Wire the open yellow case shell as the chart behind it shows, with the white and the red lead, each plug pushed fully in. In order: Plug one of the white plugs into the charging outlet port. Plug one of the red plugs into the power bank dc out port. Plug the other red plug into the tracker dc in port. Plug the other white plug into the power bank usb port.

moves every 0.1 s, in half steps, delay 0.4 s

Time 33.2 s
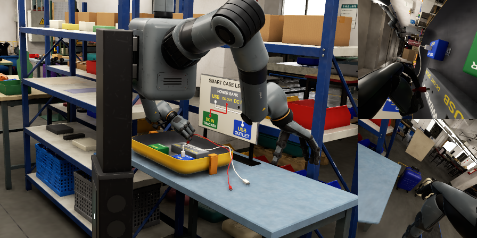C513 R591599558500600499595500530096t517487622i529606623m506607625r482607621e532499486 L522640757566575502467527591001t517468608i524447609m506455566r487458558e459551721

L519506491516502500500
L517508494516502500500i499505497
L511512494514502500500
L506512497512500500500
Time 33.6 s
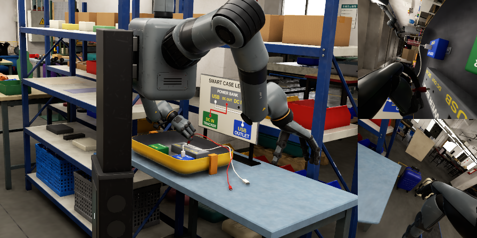C513 R591599559500600499595500530096t517487622i529606623m506607625r482607621e532499486 L523640756566575504467524591001t517468608i524447609m506455566r487458558e458550721

L504510497508500501500
L502506500506500499500
L500504500
L500502498500500500500
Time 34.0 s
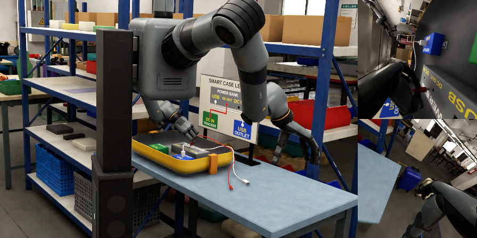C513 R591599558500600499595500530096t517487622i529606623m506607625r482607621e532499486 L526642755566574512468513594001t517468608i524447609m506455566r487458558e456547722

hold
hold
L496498503
L494498503
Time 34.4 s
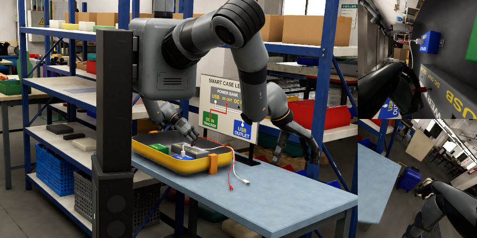C513 R591599559500600499595500530096t517487622i529606623m506607625r482607621e532499486 L527644755566573515468510594001t517468608i524447609m506455566r487458558e455547722

L494500501
hold
L498502500
L498504500
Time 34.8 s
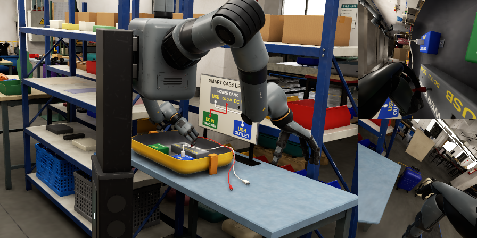C513 R591599559500600499595500530096t517487622i529606623m506607625r482607621e532499486 L526644755566574515468510594001t517468608i524447609m506455566r487458558e455547722

L496504501
hold
L494502501
L490502503498500500500t502494498m500500499r500500499
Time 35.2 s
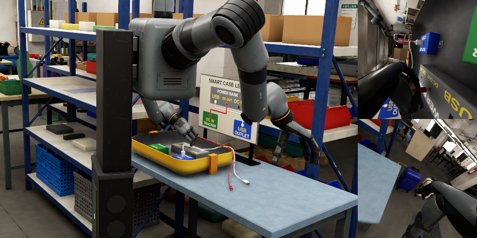C513 R591599558500600499595500530096t517487622i529606623m506607625r482607621e532499486 L526644755566573515468510594001t517469608i524447609m506455566r487458558e455547722

L489502506490500499500t502493497i500506496
L489500508480500499500i499507496m500500498r500499499
L489500506479500497500t502492497i499508496r500499499
L490502503484500498500t502491496i499509495
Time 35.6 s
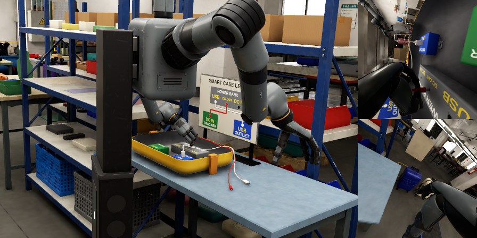C513 R591599558500600499595500530096t517487622i529606623m506607625r482607621e532499486 L525644755566574514468510594001t517468608i524447609m506455566r487458558e455547722

Lt503491496
Lt502491496
hold
hold
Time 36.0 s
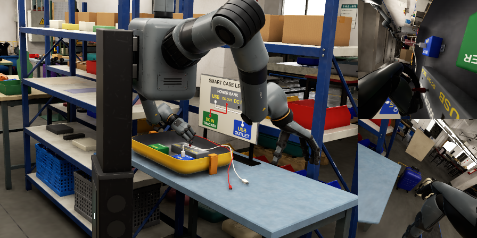C513 R591599558500600499595500530096t517487622i529606623m506607625r482607621e532499486 L523644756568573505469522592001t516468608i524447609m506455564r486457557e459552720

hold
hold
hold
hold
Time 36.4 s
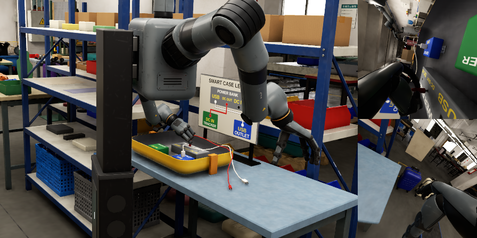C513 R591599558500600499595500530096t517487622i529606623m506607625r482607621e532499486 L522644756567574504469524592001t515468608i524447609m506455564r486457557e461554720

Lt504485493i499514491m500500501
L498502502t505479489i498520486
L496504503t505477488i498521484
L496508503t505477487m500500499
L498510502t506477487i498522482
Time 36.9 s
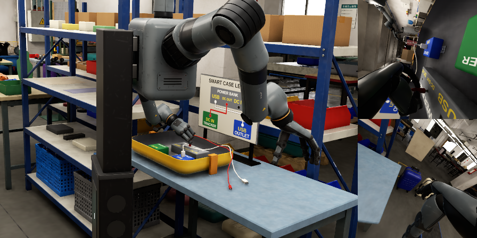C513 R591599558500600499595500530096t517487622i529606623m506607625r482607621e532499486 L522644756567574504469524592001t515468608i524447609m506455564r486457557e461554720

L497512504
L497514504
hold
hold
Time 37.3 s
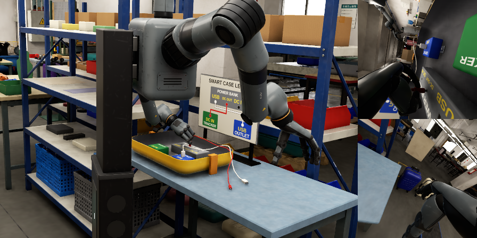C513 R591599558500600499595500530096t517487622i529606623m506607625r482607621e532499486 L522644756568574503469525592000t514467608i524447610m506455564r486457557e462555719

hold
L493512505
L491514507
L493514507
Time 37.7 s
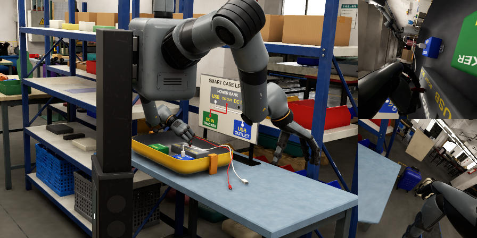C513 R591599558500600500595500530096t517487622i529606623m506607625r482607621e532499486 L522645757568573503469525592000t513466607i524446611m506455563r486457557e463557718

L497516506
L495516507
L493514507
L493510507
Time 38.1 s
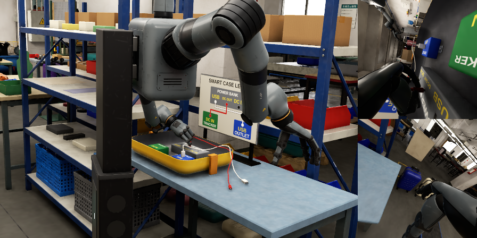C513 R591599558500600500595500530096t517487622i529606623m506607625r482607621e532499486 L522646757568573503469525592000t512465607i525446611m506455563r486457557e464558718

L491512507
L493512507
L495512507500500502500
hold
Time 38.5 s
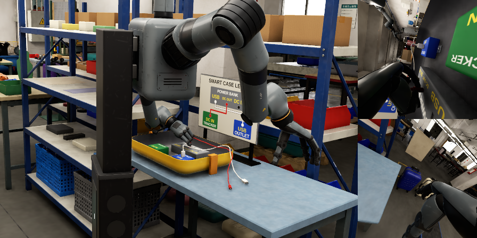C513 R591599558500600500595500530096t517487622i529606623m506607625r482607621e532499486 L521647757568573503469525592000t512464607i525446611m506455563r486457557e466560717

hold
hold
hold
L496506503t508482490i498522483m500500501
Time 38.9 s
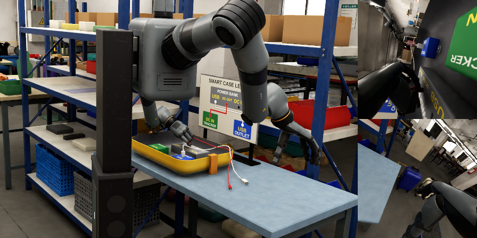C513 R591599558500600500595500530096t517487622i529606623m506607625r482607621e532499486 L521647757568573503469525592000t512464607i525445611m506455563r486457557e467561716

L500498500t506492496i499509491m500501505r500502504
L500496500t504505500i501492497m500501509r500503507
L496492501t503510502i502486498m500499507r500501507
L489474495t503512502i501487498m500499507r500500506
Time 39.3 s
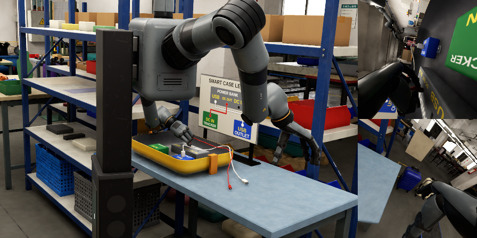C513 R591599558500600500595500530096t517487622i529606623m506607625r482607621e532499486 L521647757568573503469525592000t512464607i525445611m506455563r486457557e467561716

L488458487500498500500t502508501i501492500m500500506r500500504
R499500496 L494456473499490508500i500498500m500501503
L504462457496482517500t501500499e429416512
L515464446495476521500e434424501
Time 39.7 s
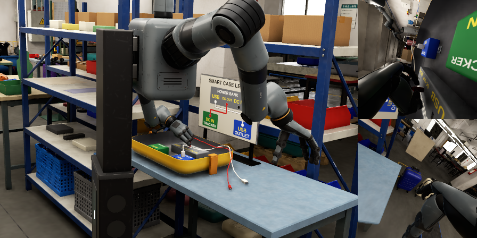C513 R591599559500600499595500530096t517487622i529606623m506607625r482607621e532499486 L520646757567574503468525592008t516470608i526436609m506455571r487459564e463557718

L534474423493470525500i500501500
L549486399490462530500
L555494388486458532500
R502502502 L555496388482458533500
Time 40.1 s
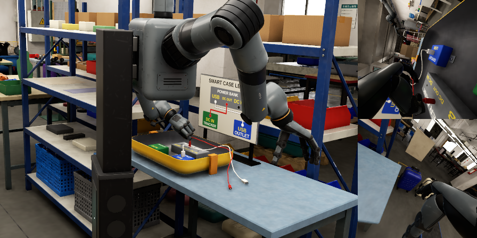C513 R591599558500600499595500530096t517487622i529606623m506607625r482607621e532500486 L520637750560580508457523588015t518475608i526432609m506456575r487460567e449541722

R500500502 L556498390480460531500
L558500391478458529500
L556500392475458526500
L554500392473458524500
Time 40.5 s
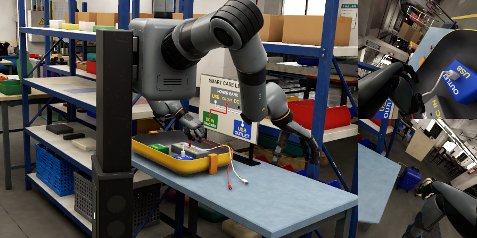C513 R591599558500600499595500530096t517487622i529606623m506607625r482607621e531500485 L530635728536592515430516569014t518475607i526432609m506456575r487460567e442528722

L554504392471458522500e520574487
L554510394470460520500e517596474
L552520394468460516500e514610456
L549530397467458512500e514616438
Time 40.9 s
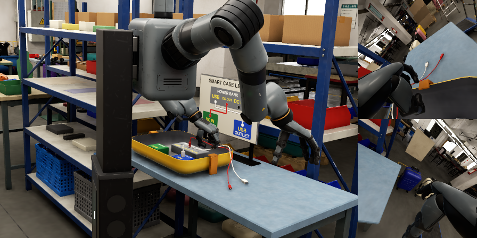C513 R591599559500600499595500530096t517487622i529606623m506607625r482607621e532500486 L541635704512599504409509540014t518475607i526433609m506456575r487460567e446532723

L546544405467460510500e512612424
L541558416467462507500
L528568440472466504500
L515570464476472501500
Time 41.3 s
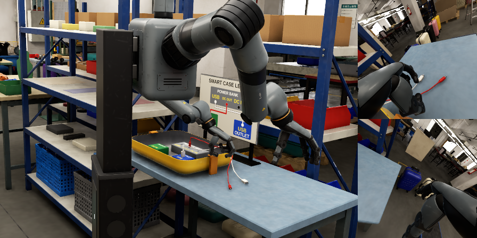C513 R591599559500600499595500530096t517487622i529606623m506607625r482607621e532500486 L553638679499598481400501508014t518475607i526433609m506456575r487460567e450552718

L506562483486482500500
L501546494494492499500
L500526500
L500508502
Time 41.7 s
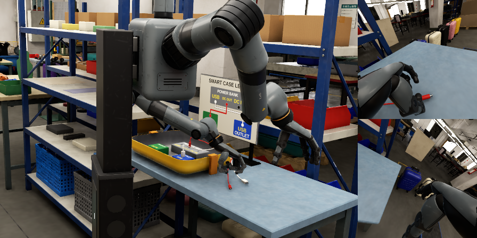C513 R591599558500600499595500530096t517487622i529606623m506607625r482607621e532500486 L561651662502591458402494481014t518475607i526433609m506456575r487460567e453574700

hold
hold
L496510503
L495522505502498500500
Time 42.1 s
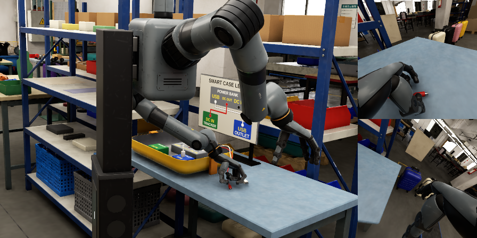C513 R591599559500600499595500530096t517487622i529606623m506607625r482607621e532500486 L562660661505589454403493476014t518475607i526433609m506456575r487460567e455579692

L497522504
L496520503
L498512500
L498508500t499500501
L498508500500500502500
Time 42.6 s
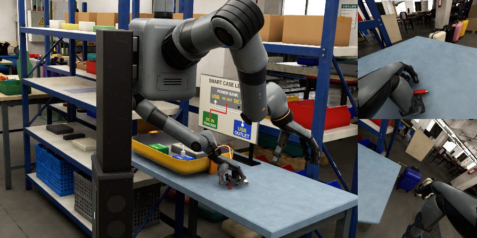C513 R591599558500600499595500530096t517487622i529606623m506607625r482607621e532500486 L561662661506589454403494475014t518475607i526433609m506456575r487460567e455580691

Li500500501
Lt499498501i500502500
L498506502t499496501i500504501
L498502502
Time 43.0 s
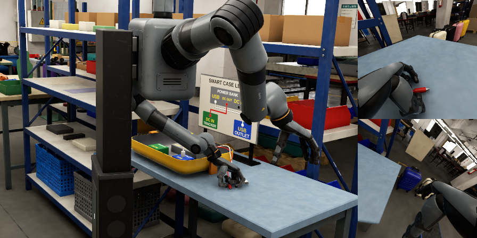C513 R591599558501600499595500530096t517487622i529606623m506607625r482607621e532500486 L561664662506589455403494475014t518475607i526433608m506456575r487460567e455580691

Li500505500
Lt499497500i499505500
Li499505500
Lt499498500i499505500
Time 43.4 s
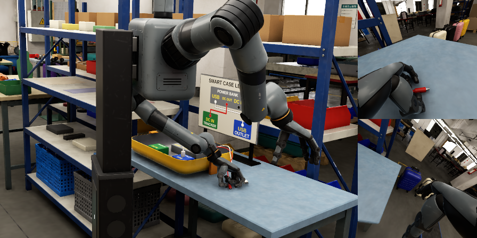C513 R591599558501600499595500530096t517487622i529606623m506607625r482607621e532500486 L561664662506589455403494475013t518475607i526434609m506456575r487460567e455580691

Lt499497501i499505500
Li499505500
Lt499497501i499505500
Lt500499500i500502499
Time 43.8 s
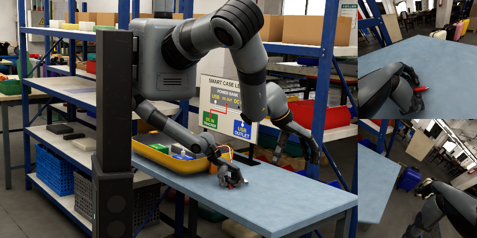C513 R591599558500600499595500530096t517487622i529606623m506607625r482607621e532500486 L561664662506589455403493475006t518471607i525440609m506456575r487460567e455580691

Lt500496499i500505497m500500498r500500498
Lt500493497i499507495m500500497r500500497
L500496500t500491497i499508495m500500497
L500484502m500500497r500500497
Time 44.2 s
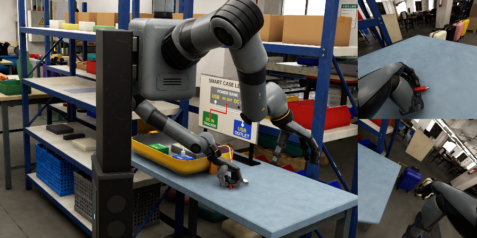C513 R591599558501600499595500530096t517487622i529606623m506607625r482607621e532500486 L561663662506589455403494475002t518469608i525445610m506456575r487460567e455580691

L500470502t501493498i499507497m500500497r500500497
L500462500t502496499i500504498m500500497r500500497
L500460498m500500497r500500497
L500462500m500500497r500500497
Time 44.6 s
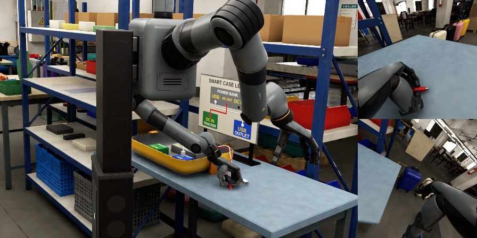C513 R591599558500600499595500530096t517487622i529606623m506607625r482607621e532500486 L561663662506589455403493475000t517468607i525447609m506456573r487459564e455580691

L500478500m500500497r500499498
Lt501496498
L500500500
hold
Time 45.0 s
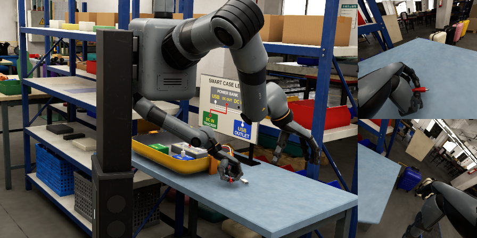C513 R591599558500600499595500530096t517487622i529606623m506607625r482607621e532500486 L561656662506589455403493475000t517468608i524447609m506456569r487459561e452578693

L498496502
L491480511506496501500
L483460521512490502500
L468442535516482502500e448484485
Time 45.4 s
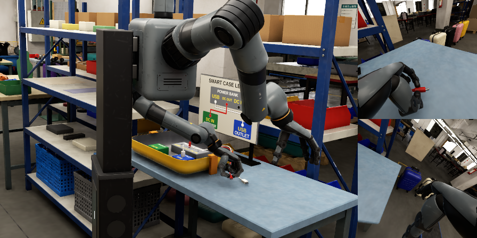C513 R591599558500600499595500530096t517487622i529606623m506607625r482607621e532500486 L561653662506589455403493475000t517468608i524447609m506456566r487459559e452577694

L458434548523478503500t501495498i500505497m500499499r500499499
L449436559527476506500t501494498m500499498r500499498
L443442568527474508500t502493497i500506496
L439454575526474511500
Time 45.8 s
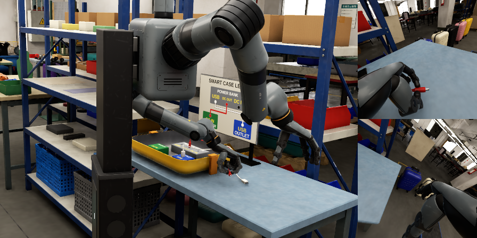C513 R591599559500600499595500530096t517487622i529606623m506607625r482607621e532500486 L559648665506591459404494471000t517468608i524447609m506456566r487459559e448576693

L438462577526474511500t502492497i499507496m500500499
L436470579526474513500
L434478580526474515500e466474486
L432484582526472515500e470474490
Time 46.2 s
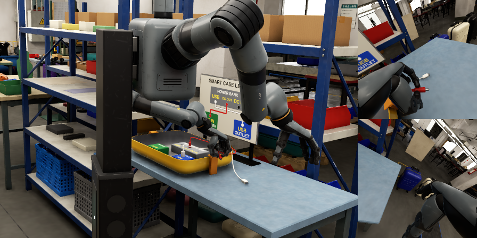C513 R591599558500600499595500530096t517487622i529606623m506607625r482607621e532500486 L549636676509597476410497456001t516468608i524447609m506455565r487458557e434570688

L433490584524472517500
L433496584525474519500
L433500584523474519500
L433500584523474519500e492492497
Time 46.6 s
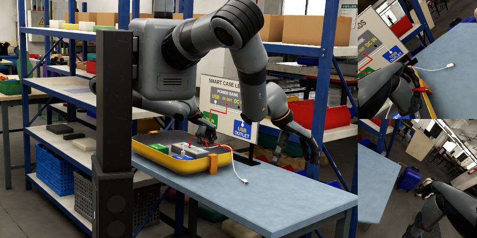C513 R591599558500600499595500530096t517487622i529606623m506607625r482607621e532500486 L535628694503600496421500438000t516468607i524447609m506455564r486458557e424564684

L431502584523474521500e496494503
L431504586521472521500e503500506
L433508586519472522500e509506509
L435510585517474524500e514508512
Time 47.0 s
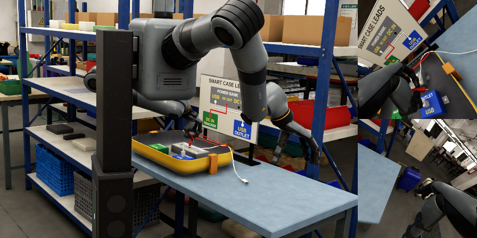C513 R591599558500600499595500530096t517487622i529606623m506607625r482607621e532500486 L518626715488598515437504422000t516468608i524447609m506455563r486458557e419560682

L435510585516474526500e518510516
L435514584516474526500t502491496i499509495e521514517
L438516579513474524500e525516521
L447518568511478521500e525514521
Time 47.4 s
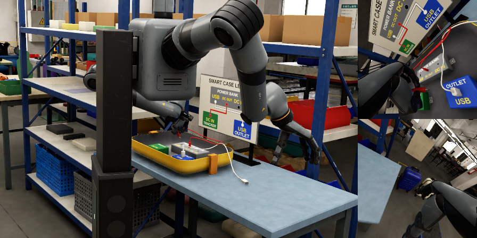C513 R591599558500600499595500530096t517487622i529606623m506607625r482607621e531500485 L502626734469592525454508412000t516468608i524447609m506455563r486458557e419559683

L455520557510482517500e525512519
L465520543508486515500
L478516529504490512500t503492497
L488508516i500507496
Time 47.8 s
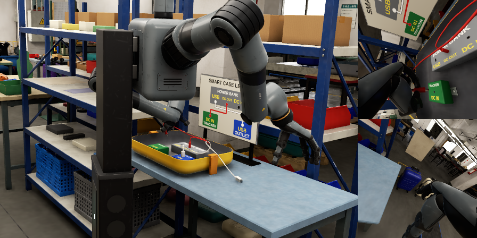C513 R591599558500600499595500530096t517487622i529606623m506607625r482607621e532500485 L487629752447581525470511405000t516468607i524447609m506455563r486458557e424562687

L497502504t502495498i499505497
Li500505498m500500501
Lr500500501
L500504500m500500502
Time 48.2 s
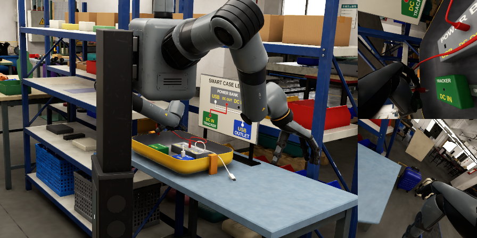C513 R591599559500600499595500530096t517487622i529606623m506607625r482607621e532500486 L478632762436573523480513403000t515468607i524447609m506455563r486458557e429565690

L498522502502498500500t502495498
L494540503
L494544503500498498500
L496540501
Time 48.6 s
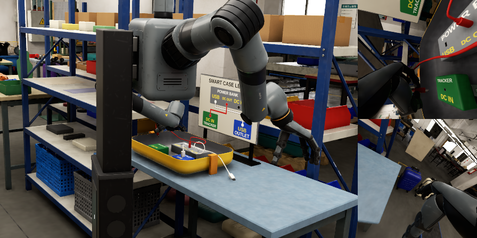C513 R591599558500600499595500530096t517487622i529606623m506607625r482607621e532500486 L478633762435573523480513403000t516468608i524447610m506455564r486458557e429565691

L498528500502498498500t502494498i500505497
L498518500
L500510500
hold
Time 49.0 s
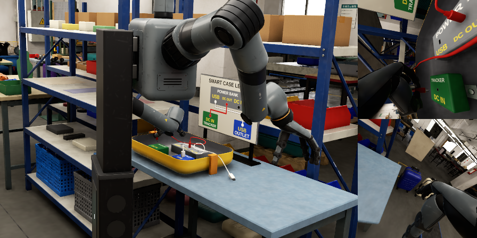C513 R591599558500600499595500530096t517487622i529606623m506607625r482607621e532500486 L477639763435573522481513403000t516468608i524447610m506455565r487458558e431567690

hold
Lt503493498i500506497m500500499
Lt503492497i500507496r500500499
hold
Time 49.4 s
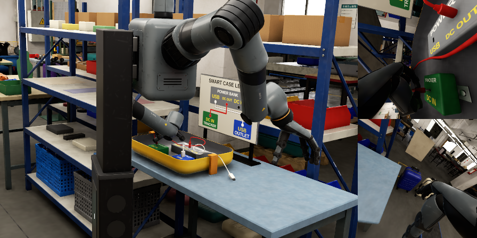C513 R591599558500600499595500530096t517487622i529606623m506607625r482607621e532500486 L477644763436573522483514403000t516468608i524447610m506455566r487458558e433569689

Lt503491496i499509495m500500499
L502500498t503490496i499509494
L501500496m500500499
L501500496
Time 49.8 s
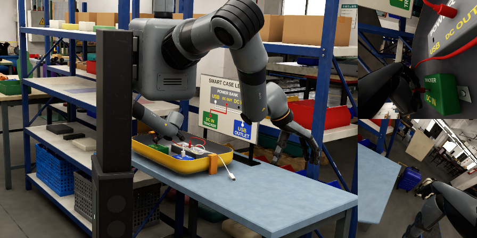C513 R591599558500600499595500530096t517487622i529606623m506607625r482607621e532500486 L477644763436574522483514403000t515468608i524447610m506455565r487458558e433569689

L502500498t503492497i500508496
L502502500t502494498i499505497
L502504500t502495498m500500501
L502504498r500500501
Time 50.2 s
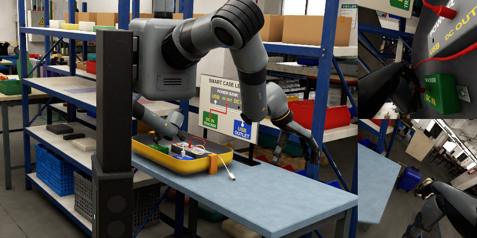C513 R591599558500600499595500530096t517487622i529606623m506607625r482607621e532500486 L477644762436574522483514403000t515468608i524447610m506455564r486458557e433569689

L501504496t503494498m500500502
L503504496t503493497i500506496m500500501
L505504495i500507496m500500499
L507502493505500491500t503492497i499508496r500500499
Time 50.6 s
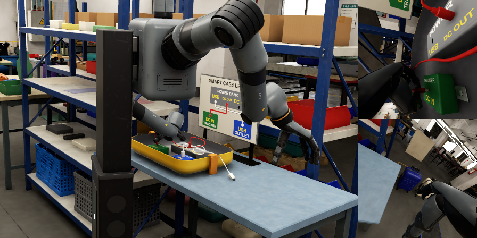C513 R591599558500600499595500530096t517487622i529606623m506607625r482607621e532500486 L477645762436574522483514403000t515468608i524447610m506455564r486458557e433570689

L507500489511500480500t503491497i499509495
L507500489513500476500t503490496i499510494
L509502491509500477500t504490496e484494488
L507502495504500485500e491494495
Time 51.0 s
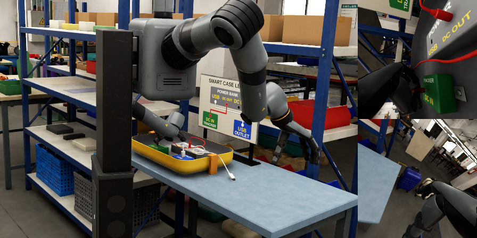C513 R591599558501600499595500530096t517487622i529606623m506607625r482607621e532500486 L478645762436573522483515403000t515467608i524447610m506455565r487458558e434570689

L504502497501500494500e496498499
hold
hold
hold
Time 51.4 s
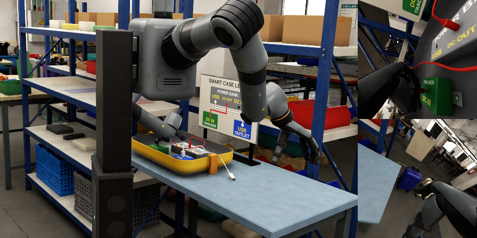C513 R591599558501600499595500530096t517487622i529606623m506607625r482607621e532500486 L479644760448580528486525404000t514467608i524447611m506455564r486458557e430569686

Lt505485492i499515489m500500501
L504504499t506478488i498521483
L504506497t507477487i498522482
L503508496m500500499
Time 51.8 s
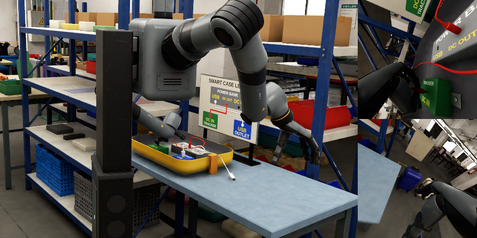C513 R591599558500600499595500530096t517487622i529606623m506607625r482607621e532500485 L480644760450581529487526404000t514467608i524447611m506455564r486458557e429569686

L501512496t508477486i498523481
L501514496
L501514496
L501514496
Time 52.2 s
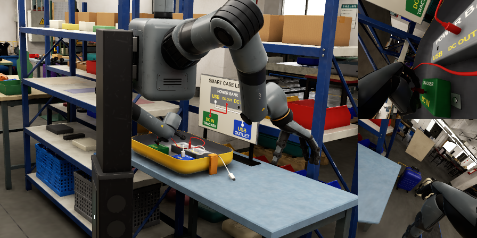C513 R591599558500600499595500530096t517487622i529606623m506607625r482607621e532500485 L480645760450581529487526404000t513466608i524447611m506455565r486458557e430569686

hold
hold
L499512494
L499514494
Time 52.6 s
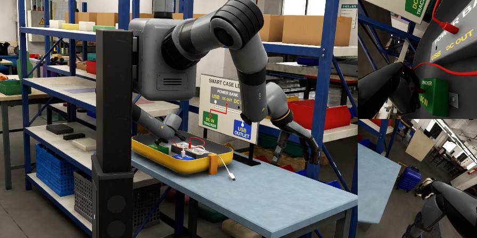C513 R591599558501600499595500530096t517487622i529606623m506607625r482607621e532500485 L480646759450581529487526404000t512465607i524446611m506455564r486458557e430569685

L499518494
L497520494
L499518494
hold
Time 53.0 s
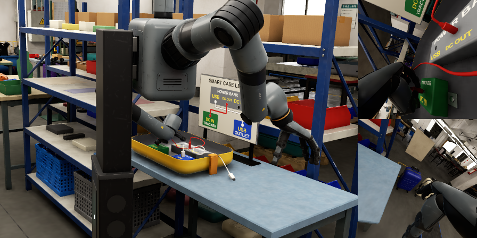C513 R591599558501600499595500530096t517487622i529606623m506607625r482607621e532500485 L480646759450581530487527405000t512465607i524446611m506455563r486458557e430569685

L501514492
hold
hold
L499514494
